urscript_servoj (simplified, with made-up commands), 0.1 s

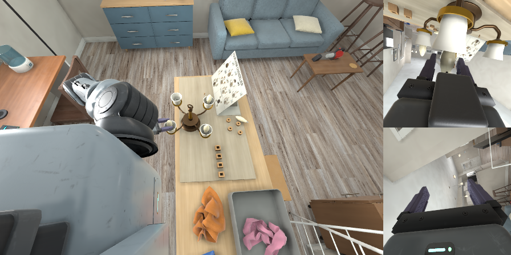R joints -20 138 -18 126 57 -50 26, 579 -396 1560, 98 -5 18, 18 24 -95, 94. L joints -66 40 -22 88 65 19 -117, 58 499 997, 88 29 -38, -31 95 -1, 52. Torso joints 689. Base. Head 85 63. Camera 165 62 1802, 4 44 -90, 100 -9 0
right: servoj([-0.3498, 2.4154, -0.3075, 2.2027, 0.9982, -0.8719, 0.4560])
right: rq_move(0)
left: servoj([-1.1471, 0.6909, -0.3869, 1.5281, 1.1275, 0.3393, -2.0400])
left: rq_move(113)
set_torso([0.689])
set_base([0.000, 0.000, 0.0000])
set_head([1.4830, 1.1080])

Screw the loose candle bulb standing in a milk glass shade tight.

right: servoj([-0.3512, 2.4154, -0.3074, 2.2026, 1.0003, -0.8722, 0.4544])
left: servoj([-1.1605, 0.9700, -0.5958, 1.6886, 1.1888, 0.0220, -1.9904])
set_head([1.4814, 1.1082])
